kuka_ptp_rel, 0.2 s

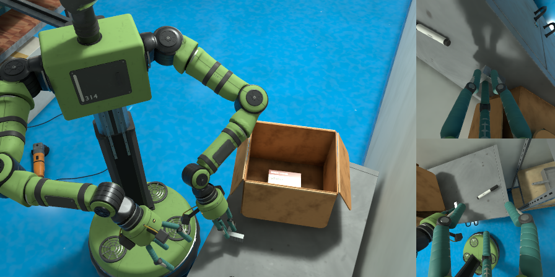R joints 82 19 -81 80 -105 55 -3, 617 60 250, 40 52 -76, 87 -47 13, 80. L joints 63 45 -91 104 -145 81 4, 521 245 59, 42 29 -86, -79 -34 -50, 22. Torso joints 885. Camera 1064 -2 1236, -60 21 -77, 33 94 -1

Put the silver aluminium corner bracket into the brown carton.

R: PTP_REL {A1 -0.04, A2 -0.19, A3 0.01, A4 -0.45, A5 0.16, A6 -0.04, A7 -0.31}
L: PTP_REL {A1 1.45, A2 0.77, A3 1.03, A4 2.77, A5 1.65, A6 2.60, A7 -0.16}
L: GRIP(13.1)
